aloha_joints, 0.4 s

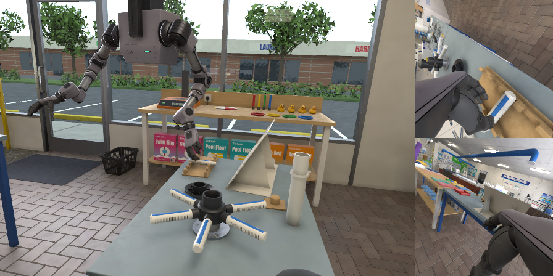R joints -51 58 106 -37 -39 133, 322 -526 213, 38 0 -93, 65 -71 26, 96, tips 15 -12 123, 26 105 124, 5 106 125, -16 106 122, -40 102 103. L joints -54 -2 110 -38 -49 25, 52 350 76, -42 36 -83, -90 -27 34, 34, tips 15 -22 124, 23 -71 125, 5 -71 126, -11 -40 66, -27 -38 59. Torso joints 602. Base. Camera 1174 1000 497, -86 -45 -25, -48 88 4
[-0.942, -0.031, 1.922, -0.657, -0.851, 0.438, 0.35, 0.015, -0.022, 0.124, 0.023, -0.071, 0.125, 0.005, -0.071, 0.126, -0.011, -0.040, 0.066, -0.027, -0.038, 0.059, -0.898, 1.008, 1.850, -0.653, -0.678, 2.330, 1.00, 0.015, -0.012, 0.123, 0.026, 0.105, 0.124, 0.005, 0.106, 0.125, -0.016, 0.106, 0.122, -0.040, 0.102, 0.103, 0.602, 0.000, 0.000, 0.000]

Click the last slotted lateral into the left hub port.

[-0.929, 0.017, 1.812, -0.687, -0.792, 0.538, 0.35, 0.015, -0.022, 0.124, 0.023, -0.071, 0.125, 0.005, -0.071, 0.126, -0.012, -0.040, 0.066, -0.027, -0.038, 0.059, -0.898, 1.008, 1.850, -0.654, -0.678, 2.330, 1.00, 0.015, -0.012, 0.123, 0.026, 0.105, 0.124, 0.005, 0.106, 0.125, -0.016, 0.106, 0.122, -0.040, 0.102, 0.103, 0.602, 0.000, 0.000, 0.000]
